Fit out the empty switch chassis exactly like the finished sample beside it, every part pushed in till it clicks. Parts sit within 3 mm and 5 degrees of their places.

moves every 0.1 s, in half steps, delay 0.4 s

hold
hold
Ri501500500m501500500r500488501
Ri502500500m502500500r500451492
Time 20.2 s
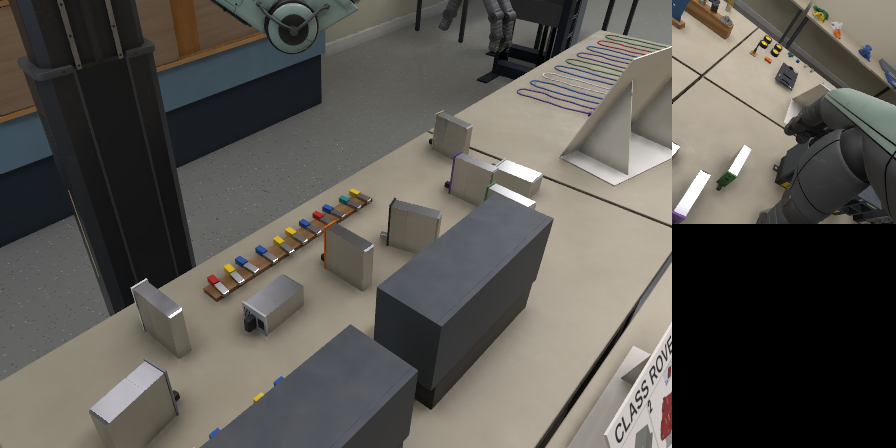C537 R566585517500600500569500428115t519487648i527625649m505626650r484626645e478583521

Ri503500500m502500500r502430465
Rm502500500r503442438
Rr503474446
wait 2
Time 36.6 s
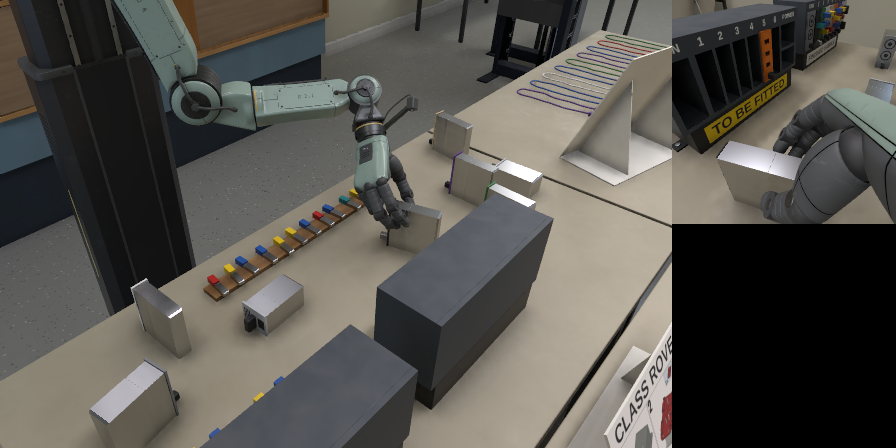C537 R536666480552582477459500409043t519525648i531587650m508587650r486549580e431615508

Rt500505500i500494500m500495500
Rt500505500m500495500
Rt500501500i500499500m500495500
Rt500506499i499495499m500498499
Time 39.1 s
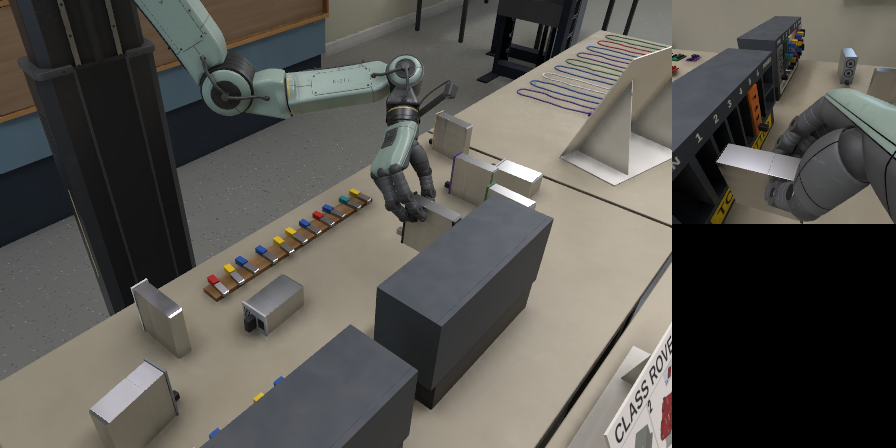C537 R541648458543581460432500426021t519535649i530575651m508575649r486552567e449608504

R511496489
hold
hold
hold
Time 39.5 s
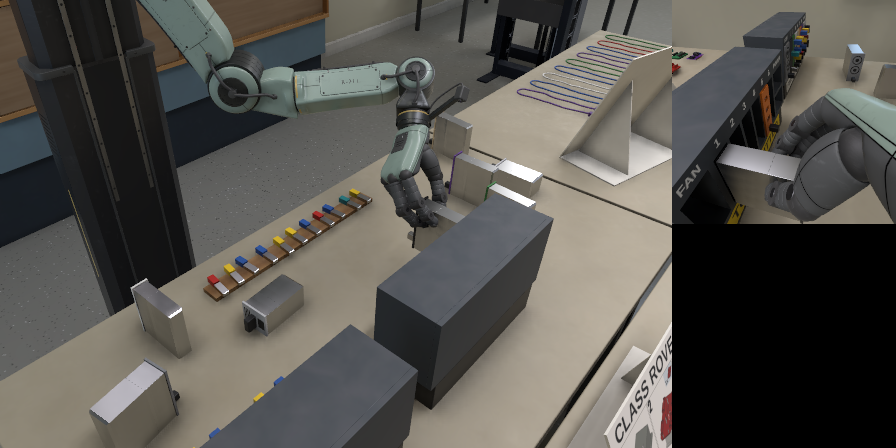C537 R546648454544581461432502427021t519535649i530575651m508575649r486552567e453606502

R511498489
R524498479
R530498473
R529498475
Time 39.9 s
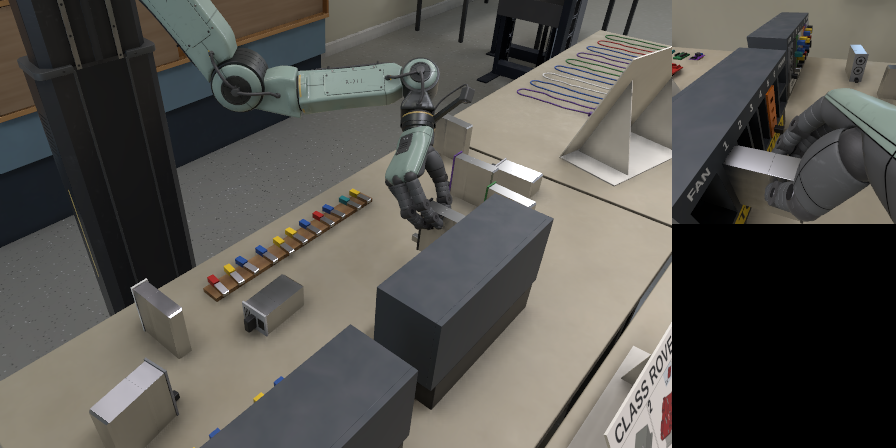C537 R548648452544581461432502427021t519535649i530575651m508575649r486552567e455605502

R517498484
hold
hold
hold
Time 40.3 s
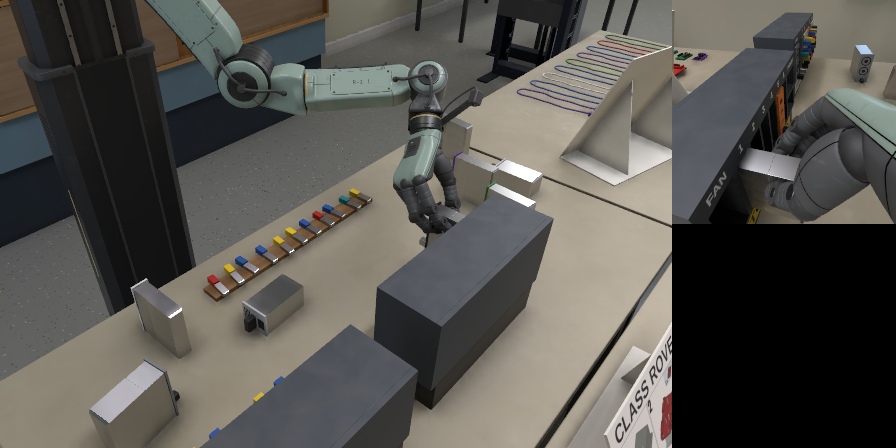C537 R552648449544581461432502427021t519535649i530575651m508575649r486552567e459602500

Rt504524493i499487496m499489496
Rt501508498i500495499m500496499
Rt500499500i499500500m501500500
Ri499501500m500501500
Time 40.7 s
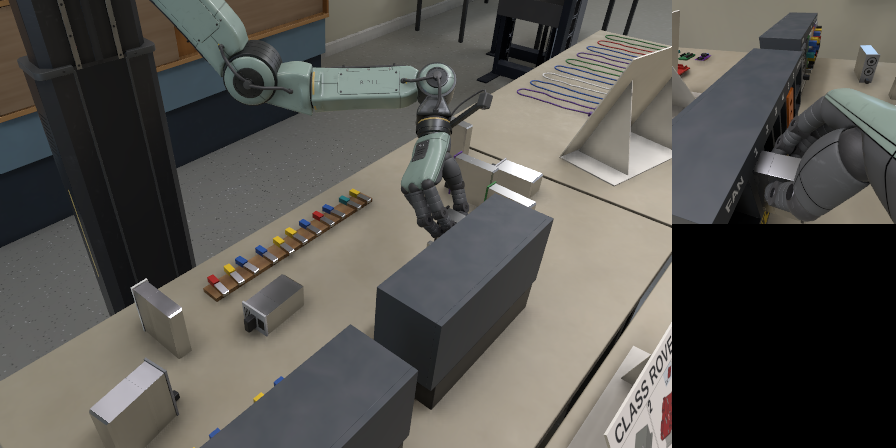C537 R554648447544581461432502427021t519535649i530575651m508575649r486552567e462600499

hold
Rt500500499i500501500m500501500
Rt500498499i500503499m500503499
Rt500494500i500508499m500507499r500499504
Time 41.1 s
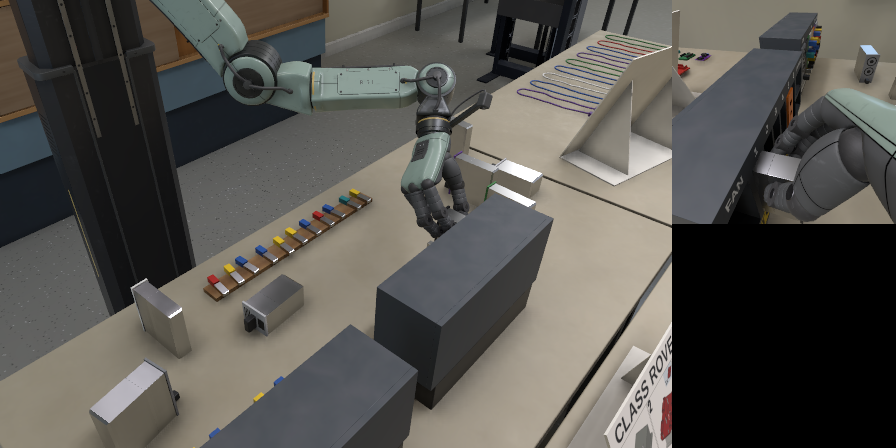C537 R554648447544581461432502427023t519533649i531575651m508576650r486552567e461600499

Rt501494500i500508499m500507500r500499506
Rt501497501r500499506
R496502502t501500500i500501500r500499506
R479502517r500499506
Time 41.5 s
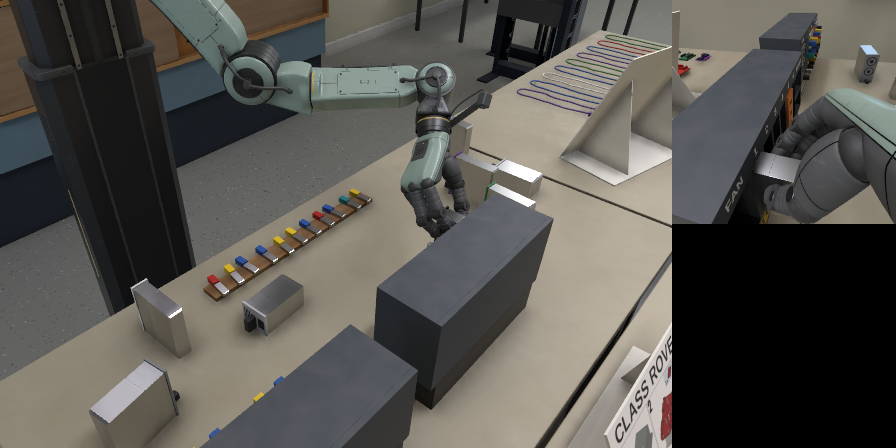C537 R554648447545580461432502427027t519532648i530578651m508578650r486552567e461600499

R462500535r500498505
R455500542
R458504541
R481520538495500498500
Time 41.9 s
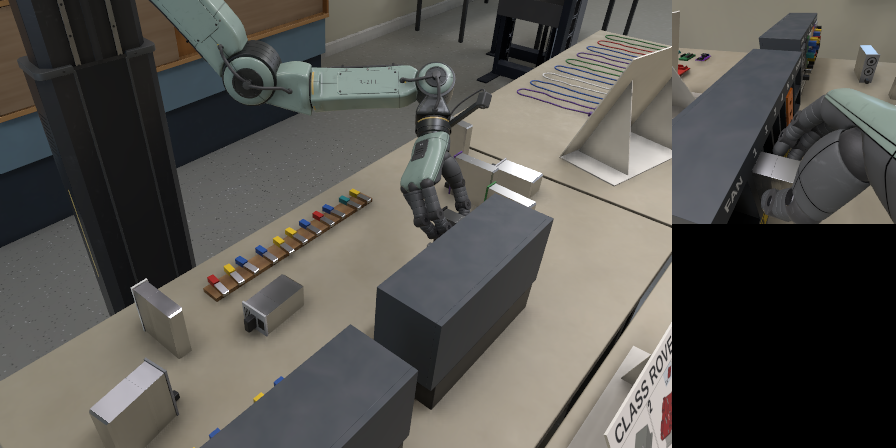C537 R554648447545580461432502427039t519527649i530585650m508585650r486550574e461600499

R507538532492498497500
R524544522492498497500
R535536507494498496500
R541520485
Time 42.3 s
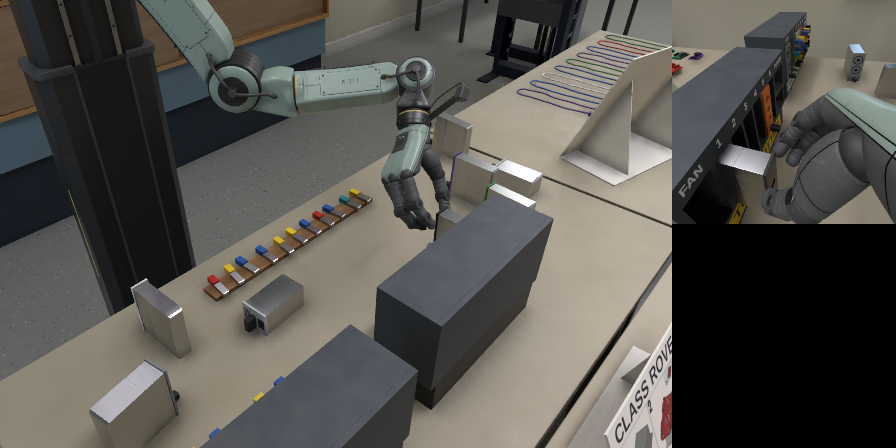C537 R545648455545580461432502427038t520528649i530585650m508585650r486548579e452606503

R543506467i501500500
R539498463
R533498469
R523500478
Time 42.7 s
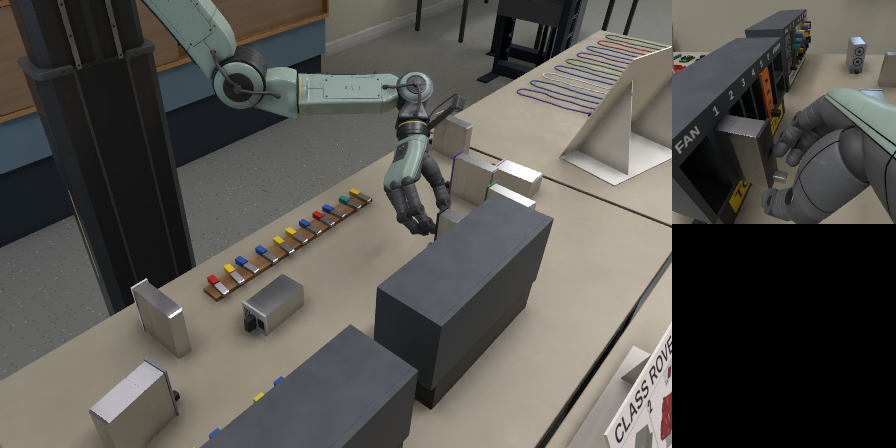C537 R549656460548576457433500426038t520528649i530585650m508585650r486548579e455604506

R517500484
R516498487
R521500483
Ri502502501
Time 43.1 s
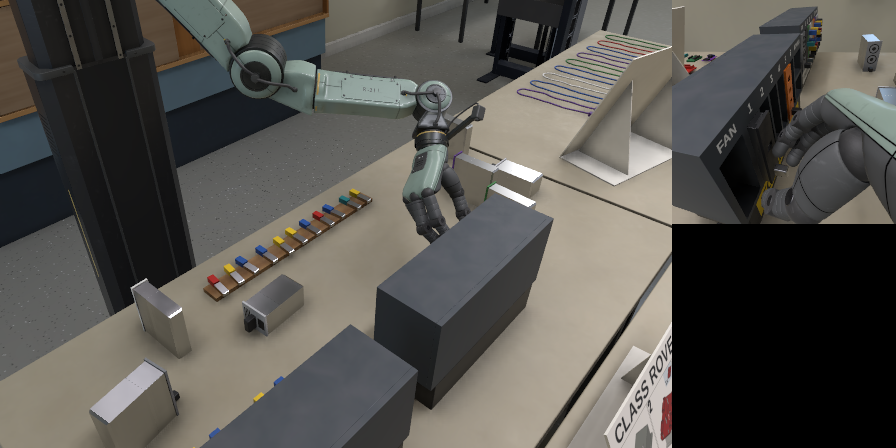C537 R558657453548576457433500426038t520528649i531584650m508585650r486548579e465598503

hold
hold
R493502505499494498500t500496500i504508501m500504500
R470502521499490498500t500492500i505513501m500508500
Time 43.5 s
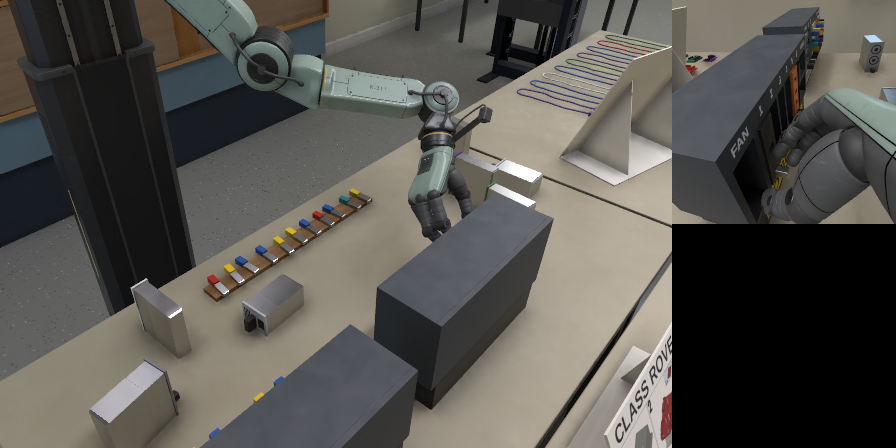C537 R559657451547577456432500427037t520528649i529583649m508585650r486548579e469594502

R447504530500490500500t500489500i503515500m500510500
R441502520500484500500t500489500i499510500m500511500
R442502500501476502500t500490500i498506500m500509500
R441504483499472503500
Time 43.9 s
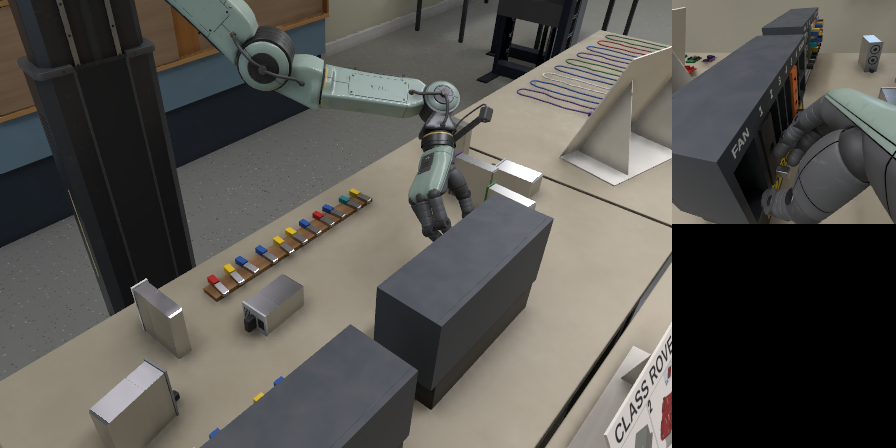C537 R559657452548576456432500426040t520527649i530586650m508586650r486548579e467596502

R437508474499468503500
R431508470499464503500
R427504469498462501500
R426502472500462500500
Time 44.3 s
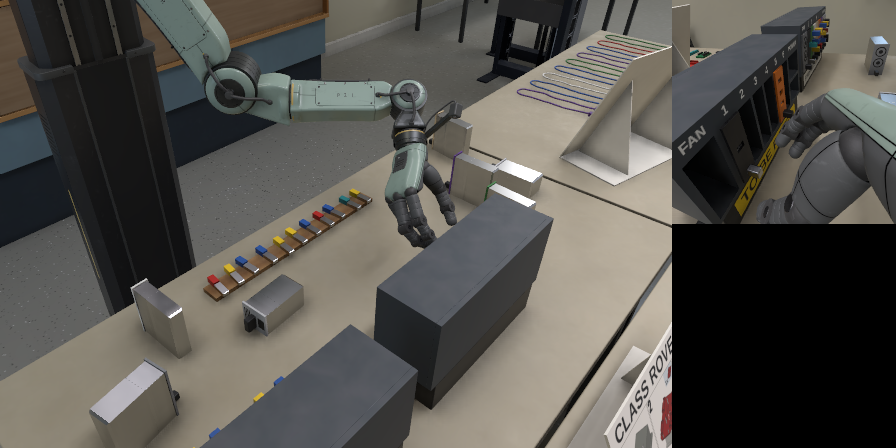C537 R548657455552577463442500419067t519514649i531600650m508599650r486548579e448608503

R428504471500464500500
R431506470498464501500
R434506471498464501500
R437504472498464501500
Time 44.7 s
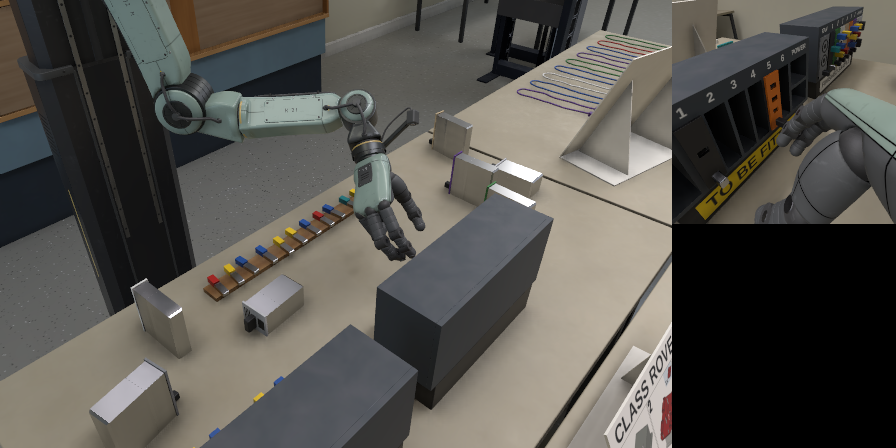C537 R534659450558578477465499406072t519511649i531601650m508601650r486548579e423617501

R442502474499468503500
R448504478499474503500
R452504478498474501500
R455504480498476501500
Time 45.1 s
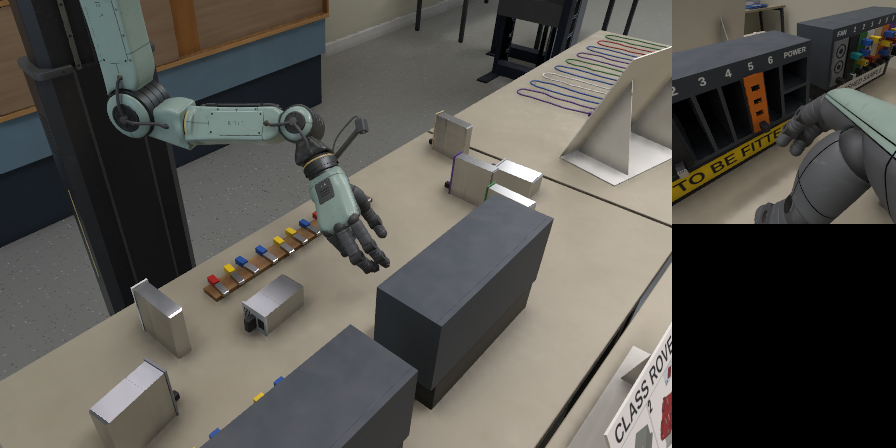C537 R519660444561579495493499400072t519511649i531601650m508601650r486548579e401620503

R458504481501476502500
R458504481501476502500
R457502479498476501500
R458504481499476503500
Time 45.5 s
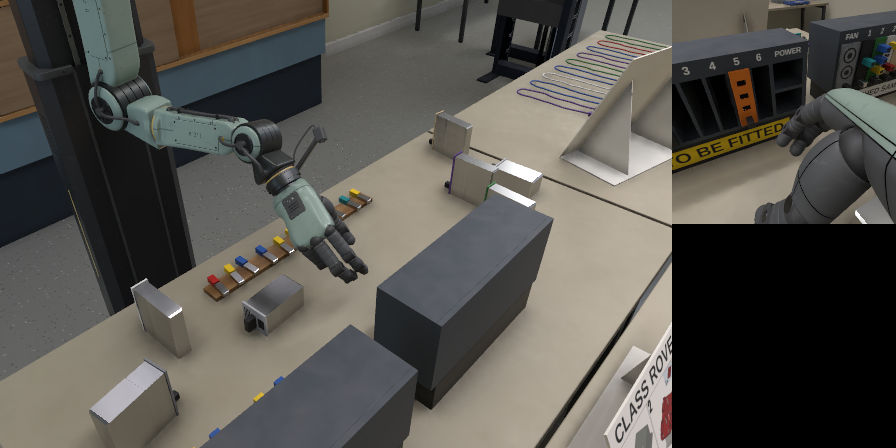C537 R507660439560580508516498401072t519511649i531601650m508601650r486548579e391619509

R458504481499474503500
R452504477499472503500
R446504474501468502500
R442504474501464502500
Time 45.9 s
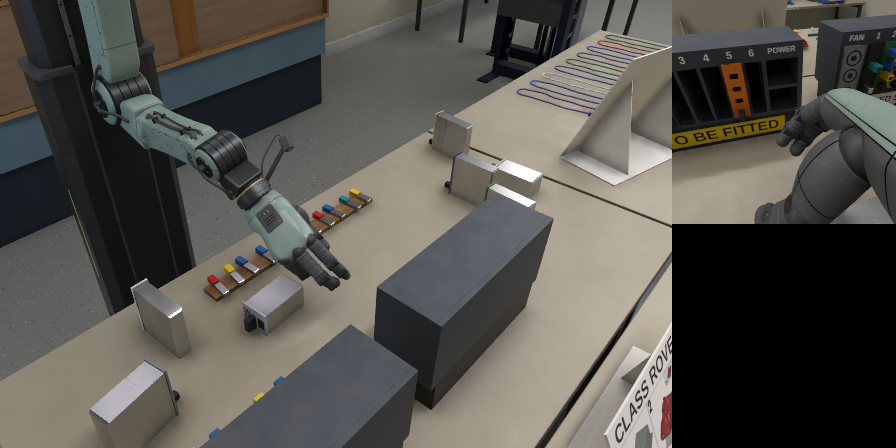C537 R497661435557580519534498406072t519511649i531601650m508601650r486548579e391619513

R439504471499464503500
R437506472500464504500
R439506473500464504500
R459504480502474504500
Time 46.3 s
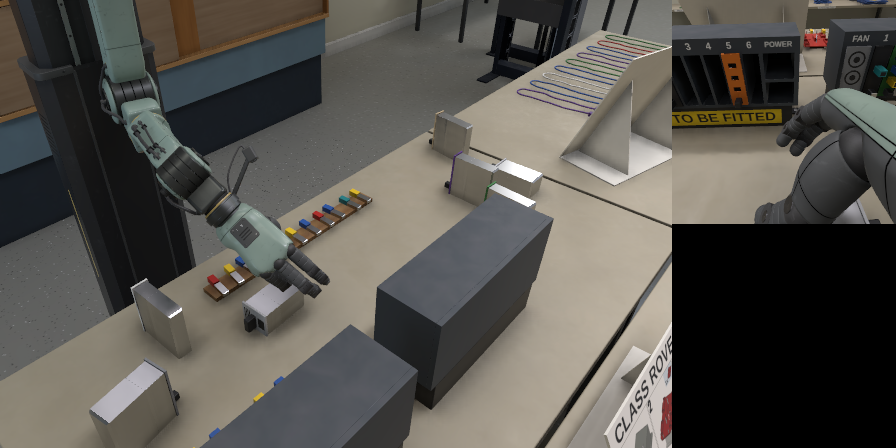C537 R487662431551581530553499415072t519511649i531601650m508601650r486548579e396619512

hold
R498502501
hold
hold
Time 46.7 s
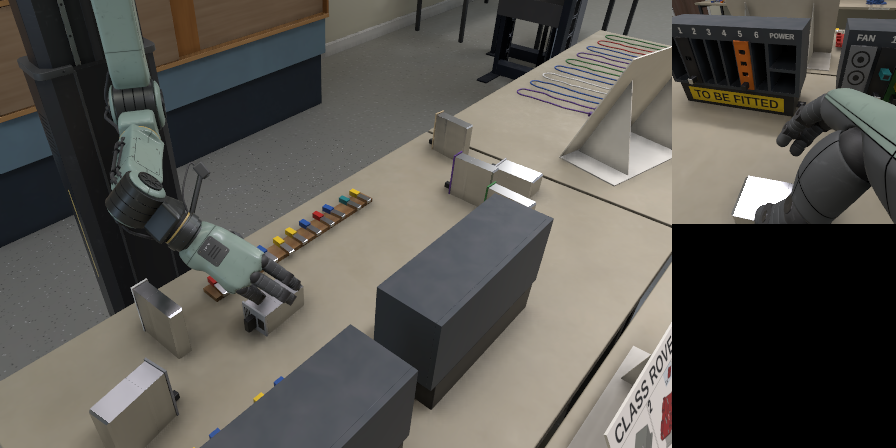C537 R473663425540582542574498432072t519511649i531602650m508602650r486548579e402620502

hold
R499524498498496501500
R501548497499494503500
R502556499
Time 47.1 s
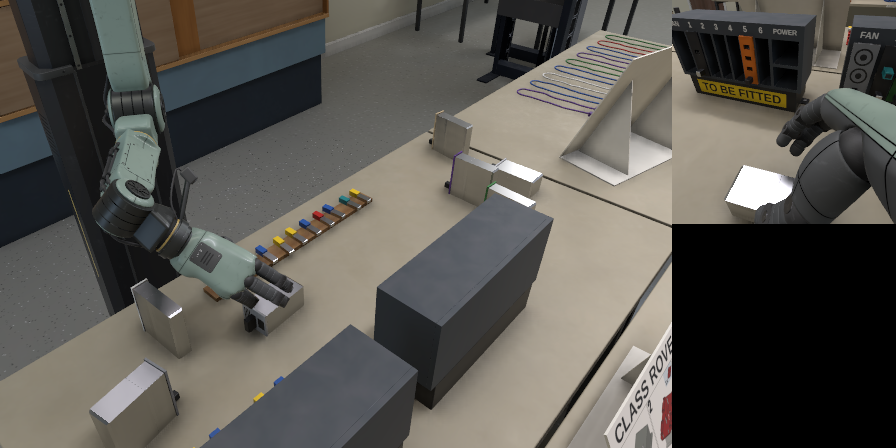C537 R470663425537582544577500436072t519511649i531602650m508602650r486548579e402620499

R500552500
R498546501
R497536499
R500520500
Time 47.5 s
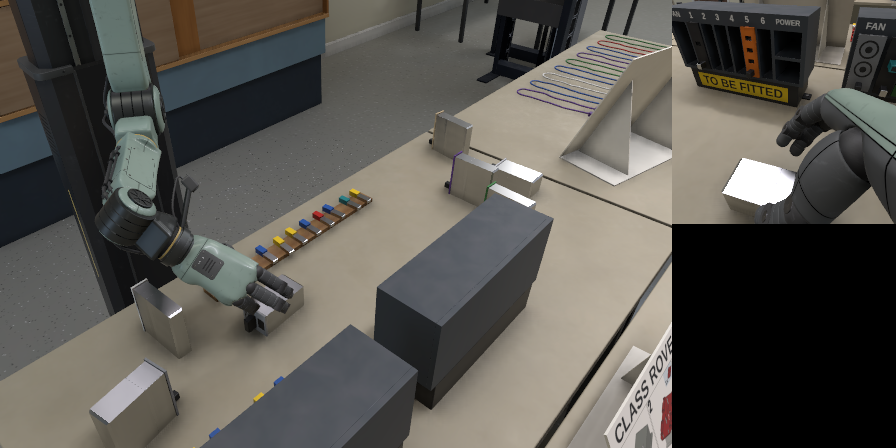C537 R470668425535582545578500438072t519511649i531602650m508602650r486548579e403619498

hold
hold
hold
Rt500505500i500497500m500497500
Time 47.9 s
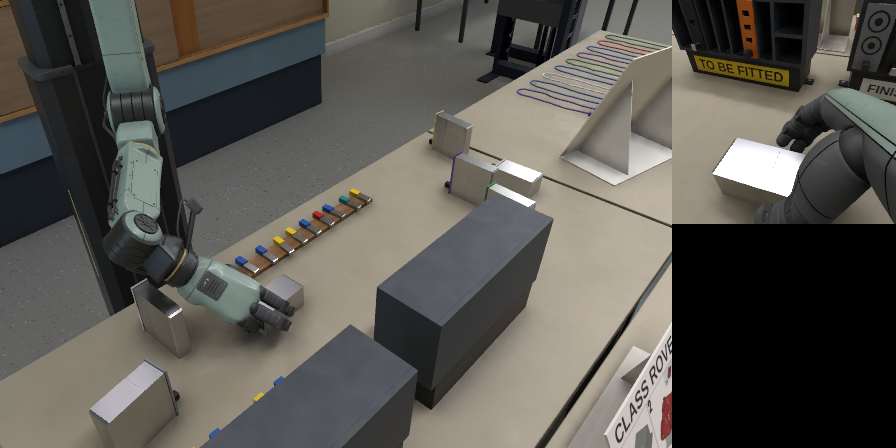C537 R470679424535582545579500438072t519511649i531602650m508602650r486548579e403619496

Rt500506500i500496500m500495500
Rt500506500i500495500m500495500
Rt500505500i500495500m500495500
Ri500495500m500495500
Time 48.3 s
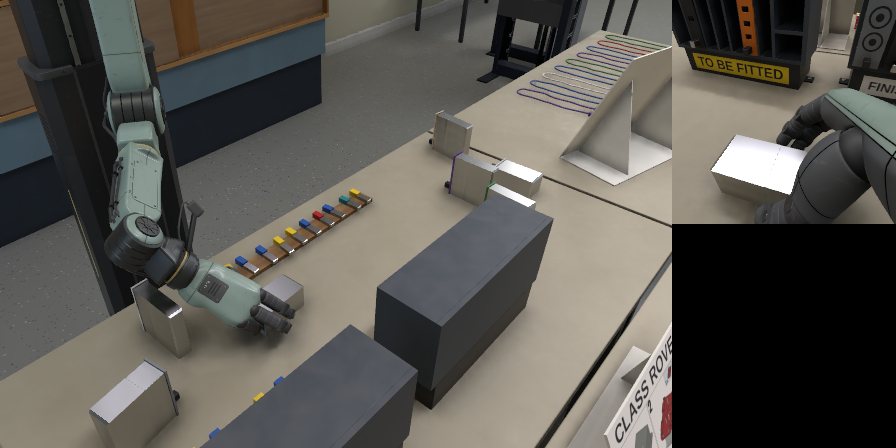C537 R470679424535582545579500438072t519511649i531601650m508601650r486548579e403619496

Rt500503500i500495500m500495500
Rt500503500i500495500m500495500
Rt500504500i500494500m500495500
Rt500499500i500494500m500499500
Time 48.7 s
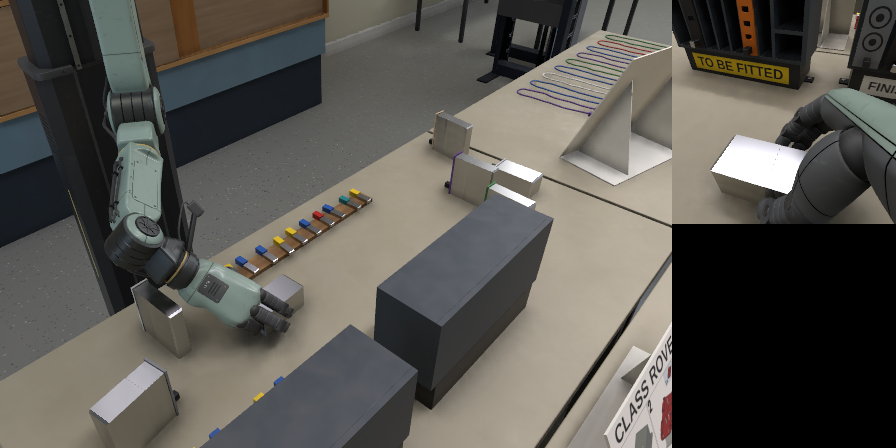C537 R470679424535582545578500438058t520518649i531595650m508595650r486548579e403619496

Rt500507499i499496499m500497499
Rt501523496i499490498m500490497r500501497
Rt503538490i498483496m499483495r500500496
R499488498t504540488i498481495m499482494
R499466498t504541488i498479495m499480494r500500497
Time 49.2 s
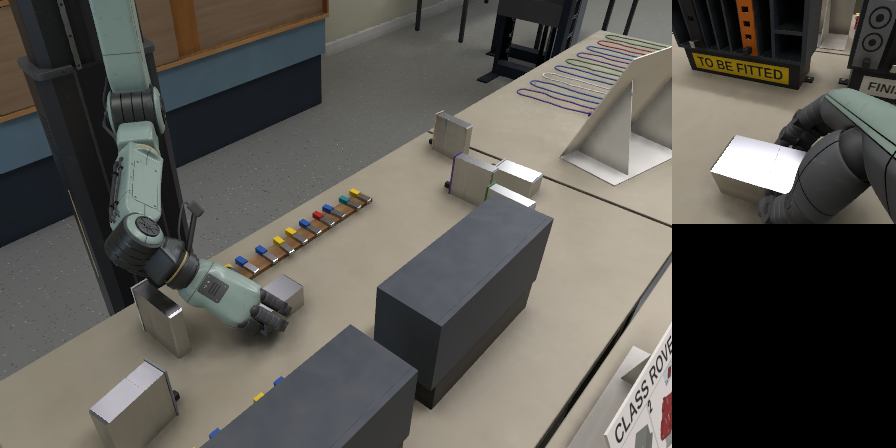C537 R470679424535582545578500438052t520519649i531589650m508590650r486548579e403619496

R506456498500508500500i498478495r500500497
R514462498499522498500r500501497
R522474500499530498500r500501497
R522484500501534497500
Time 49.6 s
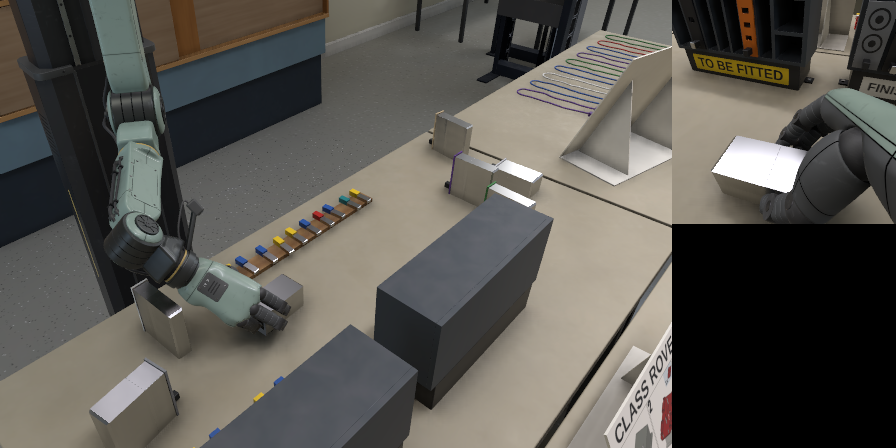C537 R470678424535582545578500438047t519522648i530589650m508589649r486548575e403619496

R523490497501536497500r500501497
R523492497499536498500
R523490497499536498500
R523490499499536498500r500501498
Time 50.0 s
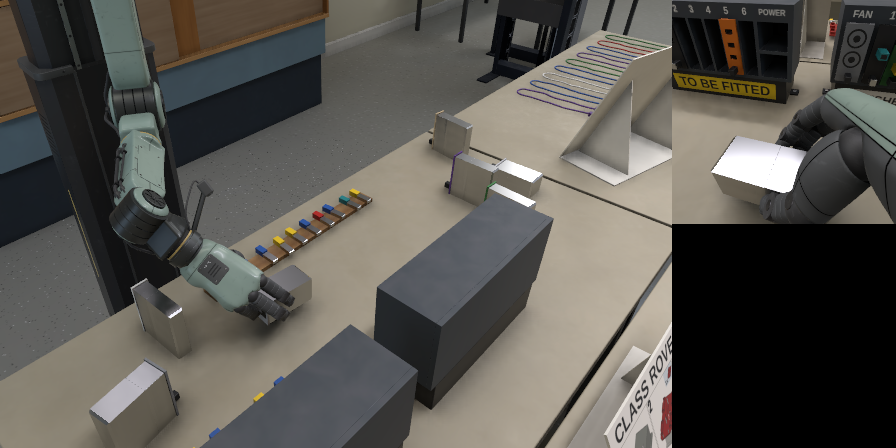C537 R474671424542582538567500426047t519522649i530588650m508588650r486549571e401620503

R523490499499536498500
R523492499500536500500
R523490497499534498500
R522492500499532498500
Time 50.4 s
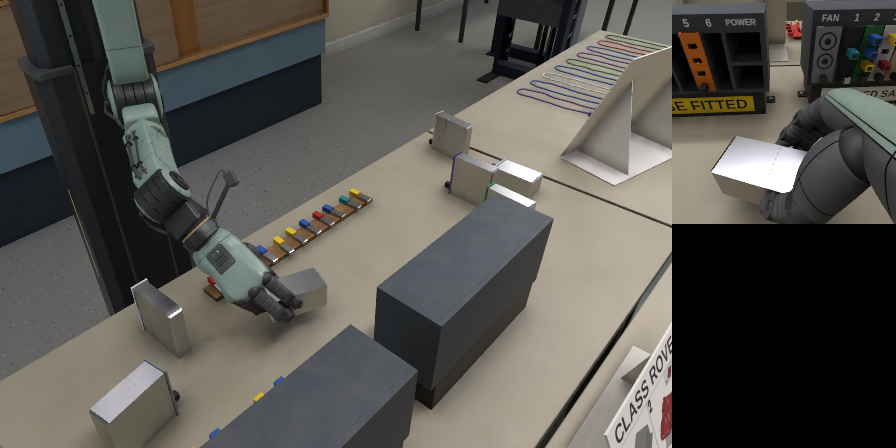C537 R479669422552582525544500410047t519522649i530588650m508588650r486550569e398619511

R522492500499530498500
R523490497499530498500
R523490497501530497500
R523490499501530497500
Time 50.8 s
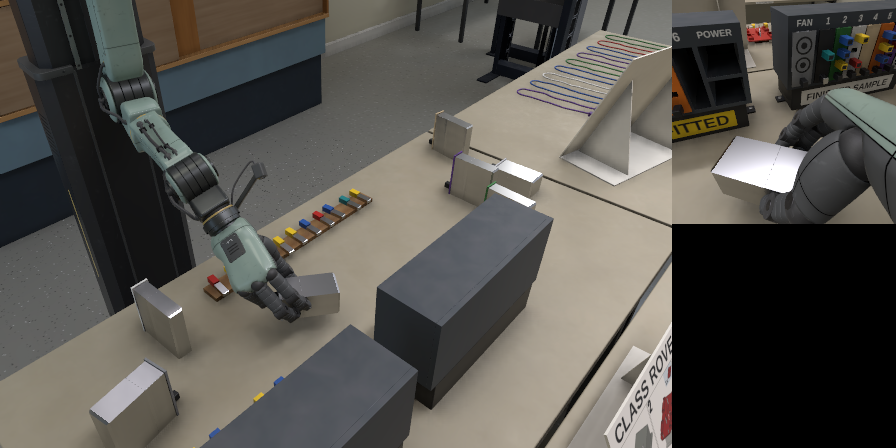C537 R485668422556582510519500402047t519522649i530588650m508588650r486551567e393619515

R523492499500532500500
R523492499500534500500
R525490498499536498500
R527492498501536497500
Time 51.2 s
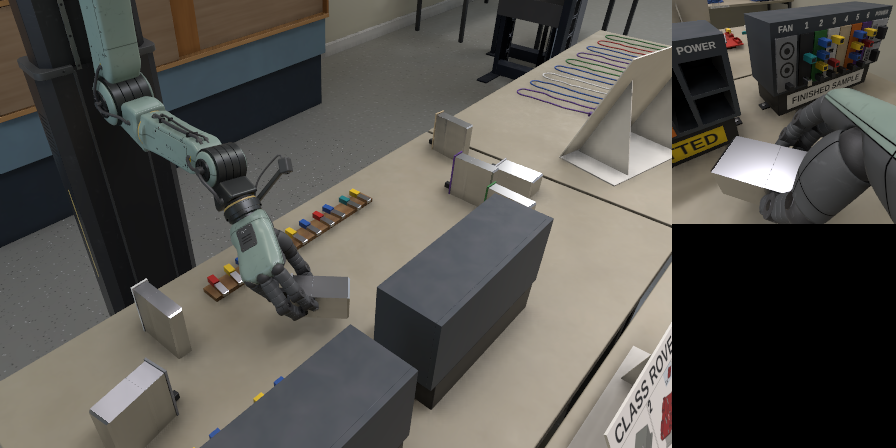C537 R490666421558581497496499400047t519522649i530588650m508588650r486551567e392619513

R529492497501536497500
R527490498500534500500
R528490499500534500500
R528492499502536499500
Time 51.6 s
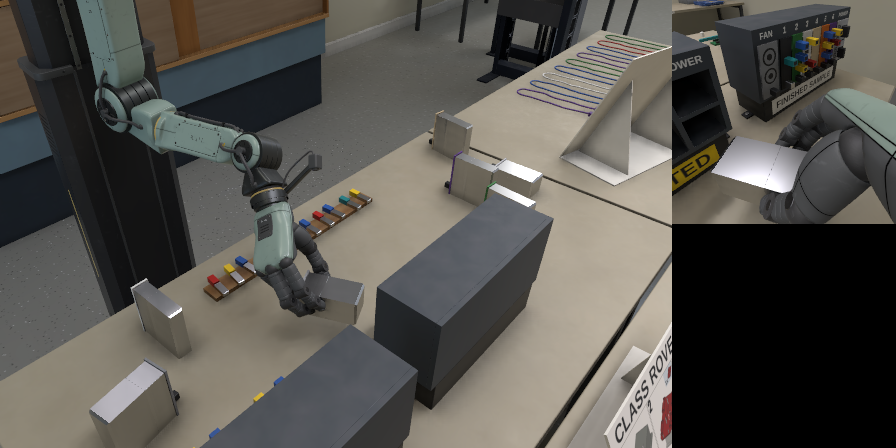C537 R495664420556581482470499405047t519522649i530588650m508588649r486551567e395619507

R527492498502536499500
R523492497500526500500
R511494500500512500500
R500498500
